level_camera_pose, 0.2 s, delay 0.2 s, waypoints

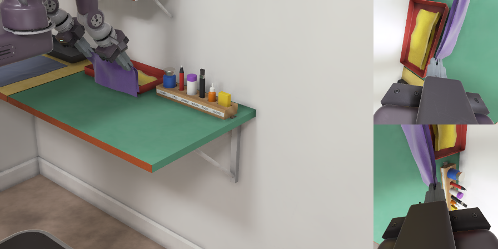R -191 628 1707, 41 82 40, 52 -57 63, 4. L -335 629 1834, 49 83 28, -45 51 -73, 3. Base. Camera 767, 0 44 90, 100 0 0
R452657677541582540552443563004 L416657708549583528455551427003 B500500500

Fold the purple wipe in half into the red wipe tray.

R450656686546574550545432558006 L413657717553575540461564433000 B501500500
